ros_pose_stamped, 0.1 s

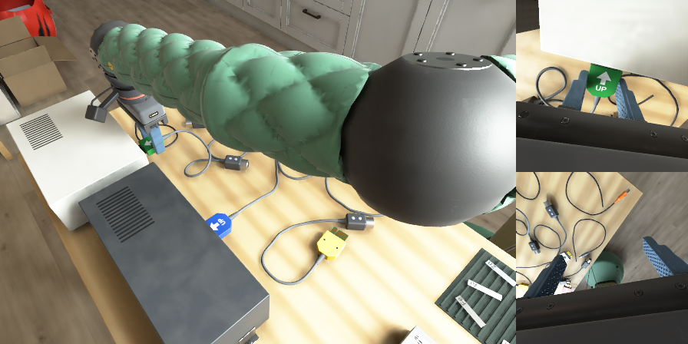R 847 -174 275, 0 0 -100, 0 -100 0, 110. L 965 98 56, -1 -1 -100, 72 -69 0, 39. Camera 693 594 556, 7 -65 -76, -100 -9 -2
right_pose: {position: {x: 0.8470, y: -0.1735, z: 0.2749}, orientation: {x: 1.000, y: 0.000, z: -0.001, w: 0.001}}
right_gripper: {position: 0.1100}
left_pose: {position: {x: 0.9651, y: 0.0980, z: 0.0562}, orientation: {x: 0.919, y: 0.394, z: -0.006, w: 0.002}}
left_gripper: {position: 0.0389}

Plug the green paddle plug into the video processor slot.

right_pose: {position: {x: 0.8469, y: -0.1736, z: 0.2750}, orientation: {x: 1.000, y: 0.001, z: -0.001, w: 0.001}}
left_pose: {position: {x: 0.9672, y: 0.0995, z: 0.0573}, orientation: {x: 0.919, y: 0.394, z: -0.004, w: 0.002}}
left_gripper: {position: 0.0289}
